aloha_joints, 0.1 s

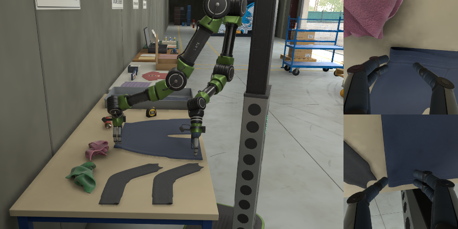R joints -78 7 70 24 -48 137, 148 233 866, 3 -7 -100, 34 -94 7, 52, tips 0 -35 145, 12 34 146, -12 34 146. L joints 16 21 50 46 -74 80, 574 269 873, 2 -7 -100, 34 -94 7, 51, tips 0 35 145, 12 -34 146, -12 -34 146. Torso joints 832. Base. Camera -242 1648 1556, 33 -89 -32, -94 -35 2
[0.272, 0.364, 0.881, 0.809, -1.289, 1.393, 0.41, 0.000, 0.035, 0.145, 0.012, -0.034, 0.146, -0.012, -0.034, 0.146, -1.365, 0.125, 1.221, 0.421, -0.837, 2.385, 0.41, 0.000, -0.035, 0.145, 0.012, 0.034, 0.146, -0.012, 0.034, 0.146, 0.832, 0.000, 0.000, 0.000]

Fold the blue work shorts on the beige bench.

[0.271, 0.415, 0.733, 0.832, -1.220, 1.318, 0.41, 0.000, 0.035, 0.145, 0.012, -0.034, 0.147, -0.012, -0.034, 0.147, -1.373, 0.150, 1.141, 0.438, -0.784, 2.363, 0.41, 0.000, -0.035, 0.145, 0.012, 0.034, 0.146, -0.012, 0.034, 0.146, 0.832, 0.000, 0.000, 0.000]
